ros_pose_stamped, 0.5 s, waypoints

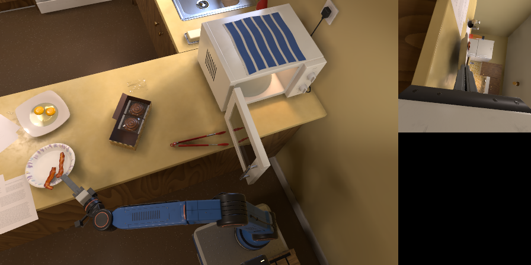R 736 773 60, 87 46 -15, 14 7 99, 2. Camera 225 477 1367, 37 -22 -90, -35 -93 9
pose: {position: {x: 0.7363, y: 0.7735, z: 0.0600}, orientation: {x: 0.393, y: 0.649, z: 0.560, w: 0.334}}
gripper: {position: 0.0020}

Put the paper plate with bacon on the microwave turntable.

pose: {position: {x: 0.7345, y: 0.7864, z: 0.0251}, orientation: {x: 0.417, y: 0.633, z: 0.546, w: 0.356}}
gripper: {position: 0.0041}
